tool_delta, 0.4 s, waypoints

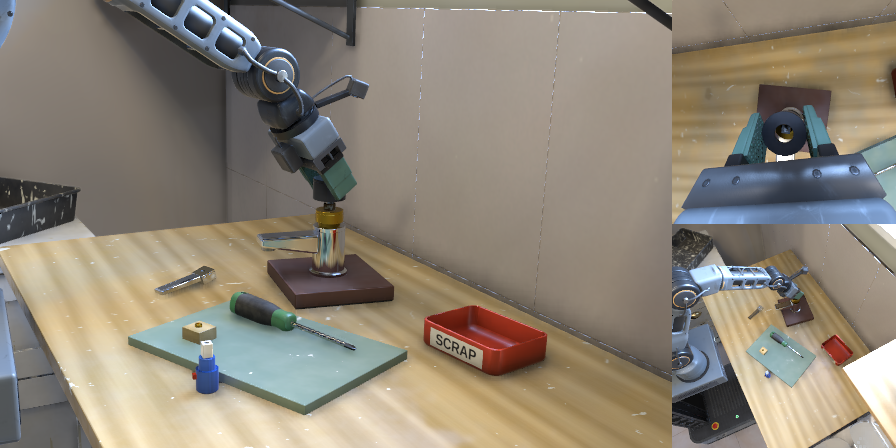R 0 237 1166, 48 82 31, 54 0 -84, 46. Camera 1244, 1 25 97, 100 -2 0

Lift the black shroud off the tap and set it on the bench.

R512500483500500500490
